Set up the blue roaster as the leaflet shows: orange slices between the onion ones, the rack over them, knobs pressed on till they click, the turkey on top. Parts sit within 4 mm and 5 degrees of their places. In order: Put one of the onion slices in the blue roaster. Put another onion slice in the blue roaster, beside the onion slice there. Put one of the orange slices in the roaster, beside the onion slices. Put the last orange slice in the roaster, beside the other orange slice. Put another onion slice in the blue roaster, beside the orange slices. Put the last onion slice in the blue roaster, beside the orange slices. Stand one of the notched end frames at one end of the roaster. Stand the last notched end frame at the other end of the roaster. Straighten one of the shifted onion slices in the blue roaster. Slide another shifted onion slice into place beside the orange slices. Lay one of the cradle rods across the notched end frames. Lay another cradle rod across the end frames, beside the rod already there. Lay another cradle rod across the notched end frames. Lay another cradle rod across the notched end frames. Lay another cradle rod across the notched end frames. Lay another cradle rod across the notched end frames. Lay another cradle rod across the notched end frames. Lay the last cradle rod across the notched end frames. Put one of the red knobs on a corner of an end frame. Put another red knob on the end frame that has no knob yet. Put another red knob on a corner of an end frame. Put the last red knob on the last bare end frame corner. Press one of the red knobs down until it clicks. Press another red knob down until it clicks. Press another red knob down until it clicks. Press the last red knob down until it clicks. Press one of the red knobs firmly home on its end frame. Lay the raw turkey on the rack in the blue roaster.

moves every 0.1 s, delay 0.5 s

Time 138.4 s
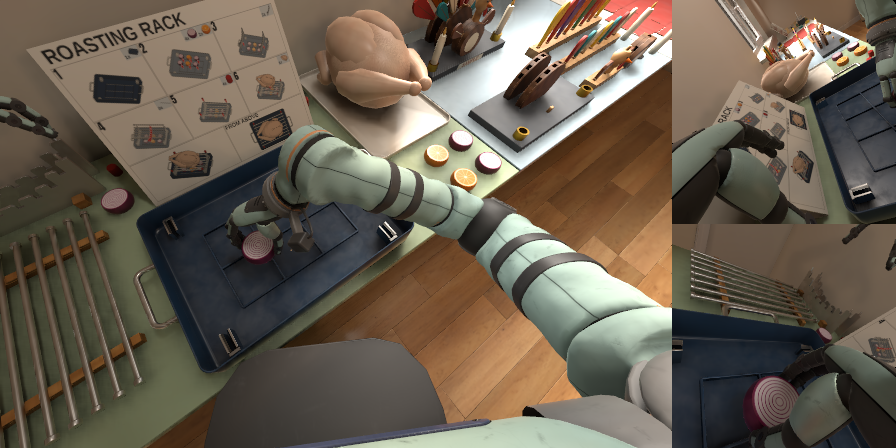C562 R470604292496598479402501519051t513508605i518571606m503572606e563591296 L403565307519598497444509418080t513510603i518411604m503410605e368557226 E494550

R501499500501500501500e501501500
hold
hold
R501504500
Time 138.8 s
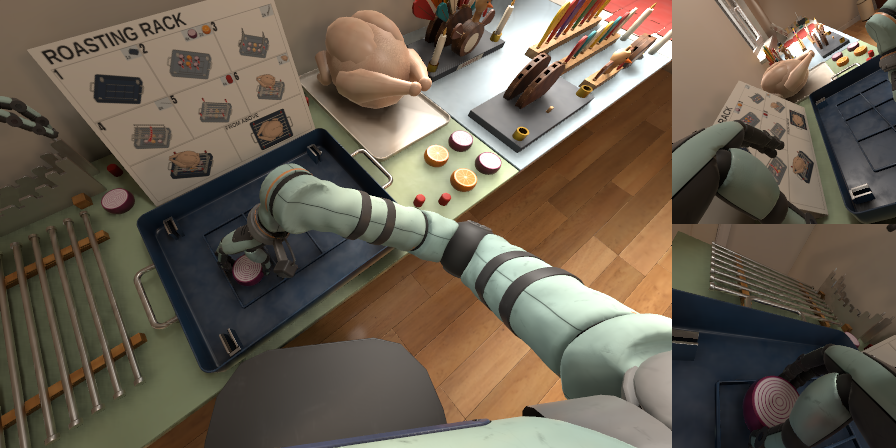C562 R465617288498598478401501512051t513508605i518571606m503572606e557598290 L403565307519598497444509418080t513510603i518411604m503410605e368557226 E494550

R501511500
R501512500
R501510499
R501505499
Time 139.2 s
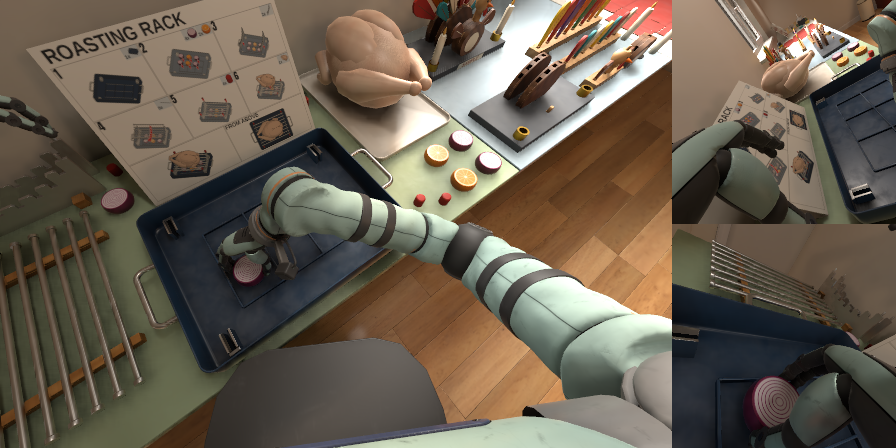C562 R465617288497598479401500512051t513508605i518571606m503572606e558599289 L403565307519598497444509418080t513510603i518411604m503410605e368557226 E494550

hold
hold
Rt500511499i499494499m500496499 L497503504500495501500t500498501i500502501m500503500
Rt500504500i500498500m500498500 L493508509499490503500t500497501m500501500
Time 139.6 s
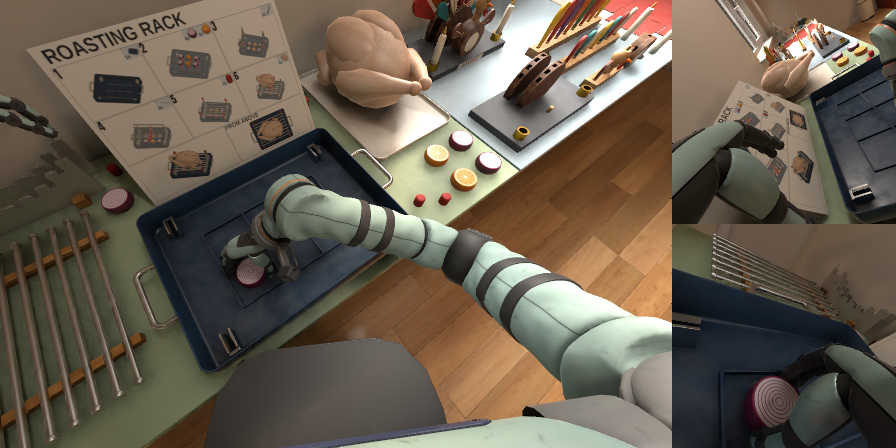C562 R465622289497598479401500512051t513508605i518571606m503572606e558601288 L403565307519598497444509418080t513510603i518411604m503410605e368557226 E494550

R501497500t500499500i500501500m500501500 L490512513499486504500t500493502i500505501m500502500
R501494500t500499500i500501500m500501500 L488515516500483505500t500498501i500501501m500501500
R501488499t500498500i500502500m500502500 L487516517500482506500i500501500m500502500
R502483499t500498500i500502500m500502500 L487516517499482506500i500499500
